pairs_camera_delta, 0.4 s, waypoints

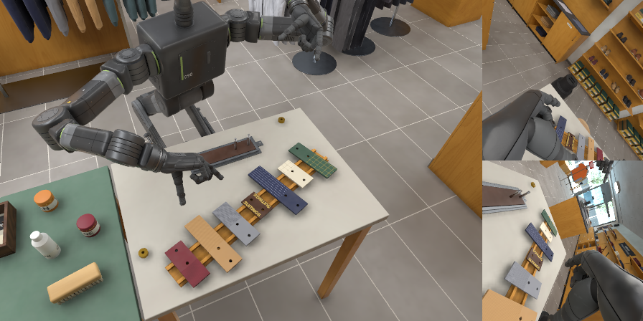R -103 72 845, 40 81 43, 81 -53 26, 72, tips 15 -12 123, 15 105 124, 6 44 74, -10 40 66, -21 39 60. L 169 -325 930, -44 85 -29, -88 -47 -4, 72, tips 15 12 123, 15 -105 124, 7 -43 75, -10 -40 66, -22 -39 60. Base. Camera 872, 0 -65 -76

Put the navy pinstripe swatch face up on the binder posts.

R: position x=-3 y=+36 z=-18 rotation rx=-12.4 ry=-4.4 rz=-5.0 grip=-1 thumb thumb_x=+0 thumb_y=+0 thumb_z=+0 index index_x=+0 index_y=+0 index_z=+1 middle middle_x=+0 middle_y=+0 middle_z=+0 ring ring_x=+0 ring_y=+0 ring_z=+0 little little_x=+0 little_y=+0 little_z=+0 | L: position x=+0 y=+0 z=+0 grip=-1 thumb thumb_x=+0 thumb_y=+0 thumb_z=+0 index index_x=+0 index_y=+0 index_z=+0 middle middle_x=+0 middle_y=+0 middle_z=+0 ring ring_x=+0 ring_y=+0 ring_z=+0 little little_x=+0 little_y=+0 little_z=+0 | base forward=+0 left=+0 turn_left=+0.0
